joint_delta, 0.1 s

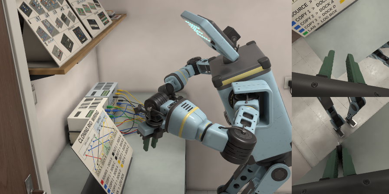R joints 94 60 -91 117 104 -81 -96, 322 -228 15, -44 25 -86, 49 87 0, 10. L joints 107 81 -67 112 101 -90 -17, 437 405 223, 19 -22 -96, -75 -66 0, 26. Torso joints 441. Base. Camera 290 1566 900, 12 -92 -37, -99 -11 -5

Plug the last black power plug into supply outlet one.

R512497511501514486509498 B500500500
